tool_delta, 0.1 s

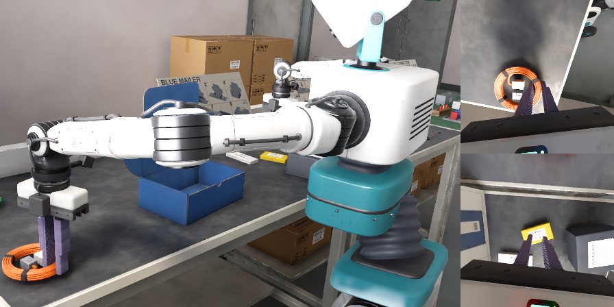R 199 483 1688, 0 100 0, 67 0 -75, 26. L -308 522 848, 0 100 0, 93 0 -38, 20. Base. Camera 1350, 2 30 95, 100 -7 0

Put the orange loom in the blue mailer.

R500500498500500517500 L530506465500500495487 B500500500
